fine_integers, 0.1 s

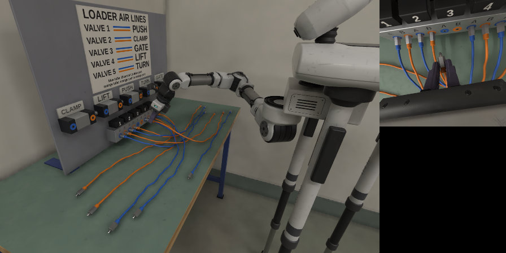R 791 25 109, 48 7 -87, 14 -99 -1, 14. Base. Camera 276 750 503, 36 -82 -44, -91 -41 2
79096,2477,10915,-29939,-2087,-7800,1441,0,0,0

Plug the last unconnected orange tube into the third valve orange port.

81596,-183,9691,-30257,-491,-7952,39,-3,0,0
